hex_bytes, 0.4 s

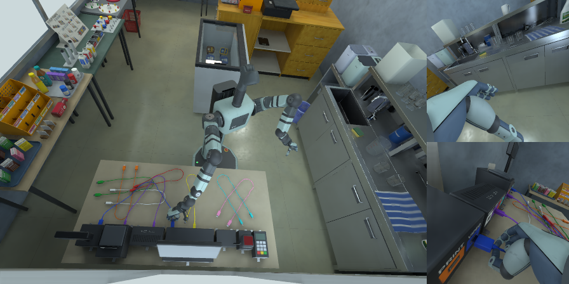R -101 1299 254, 1 89 -45, -99 7 10, 0, tips 13 31 89, 16 44 92, 6 37 53, -8 36 47. L 746 1201 750, 20 91 -37, -87 0 -48, 81, tips 13 10 103, 18 -89 104, 3 -89 105, -11 -90 102. Base. Camera 1336, 10 83 55, 99 -12 0

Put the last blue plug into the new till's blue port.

8147E7816800800800FF78048247EA80D7CB7D28008008008008008008017F98048008008000008008008008008008008008008008008008008017FF803
